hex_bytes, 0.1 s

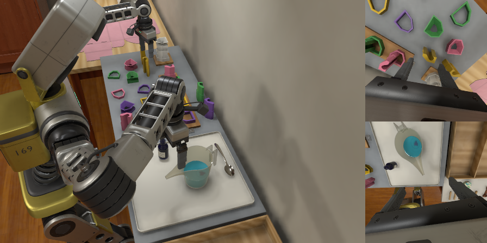R -27 684 594, 0 100 0, 46 0 -89, 110. L -159 817 1302, 1 100 -1, -58 1 81, 63. Base. Camera 1806, 0 70 72, 100 -1 0

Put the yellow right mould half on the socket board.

80080080080080080000080E80E8498127EB8306C4800800800
